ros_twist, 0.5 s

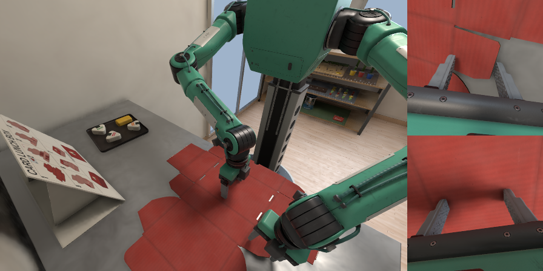R 561 134 15, 0 0 -100, -100 -5 0, 85. L 669 314 25, 1 -27 -96, -5 96 -27, 60. Base. Camera 940 350 570, -58 -54 -62, -68 73 0

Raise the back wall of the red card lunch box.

right_twist: {linear: {x: 0.000, y: 0.000, z: 0.000}, angular: {x: 0.00, y: 0.00, z: 0.00}}
right_gripper: {position: 0.085}
left_twist: {linear: {x: 0.003, y: -0.049, z: 0.058}, angular: {x: -0.07, y: -0.01, z: -0.01}}
left_gripper: {position: 0.060}
cmd_vel: {linear: {x: 0.000, y: 0.000}, angular: {z: 0.003}}
